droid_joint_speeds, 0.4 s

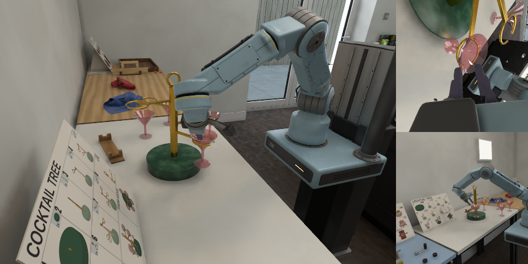R joints -37 47 -29 80 -35 99 13, 564 112 184, -30 -51 -81, -40 -70 59, 22. Torso joints 515. Camera 797 760 524, -30 -85 -43, -95 31 3

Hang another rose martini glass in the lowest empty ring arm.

[0.03, -0.49, -0.09, 0.84, -0.06, -0.74, 0.06, 0.69, 0.000]
